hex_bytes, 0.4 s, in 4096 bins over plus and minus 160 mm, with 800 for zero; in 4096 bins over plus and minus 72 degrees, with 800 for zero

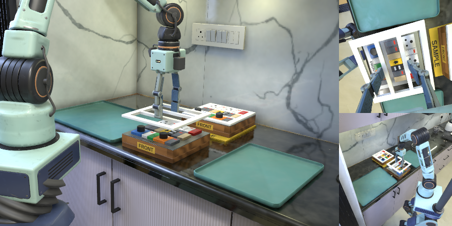R 1 301 1072, 0 100 0, 61 0 79, 69. Base. Camera 421, 1 28 96, 100 -3 0

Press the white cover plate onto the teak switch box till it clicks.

7FC80F89181580680F904800800800
